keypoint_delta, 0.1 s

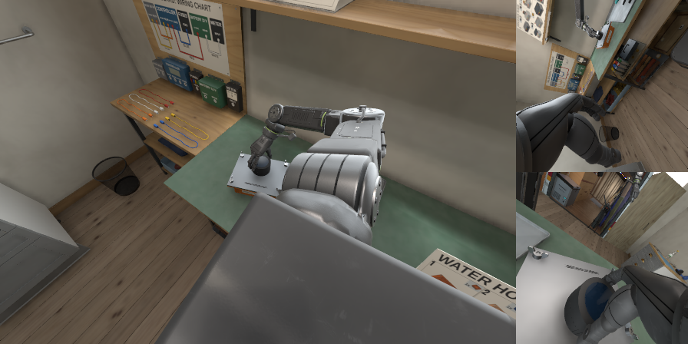R 15 598 495, 0 100 -2, -77 -1 -64, 81, tips 13 -10 103, 19 89 104, 5 88 105, -8 34 56, -18 33 50. L -585 441 -199, -38 91 18, -42 0 -91, 56, tips 13 -5 105, 20 -74 106, 5 -74 106, -8 -34 55, -18 -33 50. Base. Head -60 53. Camera 1532, 0 80 60, 100 0 0

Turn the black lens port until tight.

R501500499497500498503500504t500504501i500499501m500495500r500500500l500500500 L501500499498499496502499504t500500500i500500500m500500500r500500500l500500500 B500500500
